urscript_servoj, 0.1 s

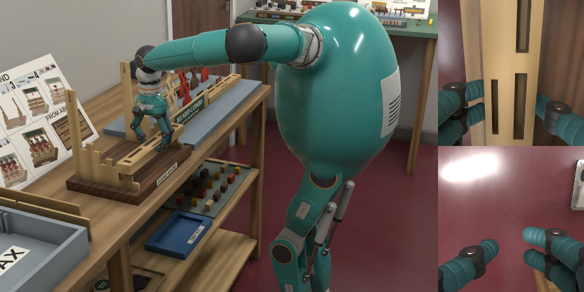R joints -3 59 -74 90 7 -31 -15, 12 -390 490, 0 -2 -100, 0 100 -2, 21, tips 0 -20 146, 12 18 146, -12 18 146. L joints 107 121 -116 113 -83 73 16, 273 543 961, 1 3 -100, 99 13 1, 36, tips 0 26 144, 12 -27 146, -12 -27 146. Torso joints 487. Base. Camera -600 1567 1586, 49 -76 -43, -84 -54 -1
servoj([-0.0537, 1.0366, -1.2922, 1.5730, 0.1260, -0.5466, -0.2653]) # right
rq_move(213) # right
set_thumb([0.000, -0.020, 0.146]) # right
set_index([0.012, 0.018, 0.146]) # right
set_middle([-0.012, 0.018, 0.146]) # right
servoj([1.8629, 2.1179, -2.0251, 1.9781, -1.4501, 1.2763, 0.2864]) # left
rq_move(182) # left
set_thumb([0.000, 0.026, 0.144]) # left
set_index([0.012, -0.027, 0.146]) # left
set_middle([-0.012, -0.027, 0.146]) # left
set_torso([0.487])
set_base([0.000, 0.000, 0.0000])

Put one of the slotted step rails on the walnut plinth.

rq_move(212) # right
servoj([1.8596, 2.1164, -2.0295, 1.9756, -1.4425, 1.2666, 0.2901]) # left
rq_move(212) # left
set_thumb([0.000, 0.004, 0.136]) # left
set_index([0.012, -0.009, 0.141]) # left
set_middle([-0.012, -0.009, 0.141]) # left
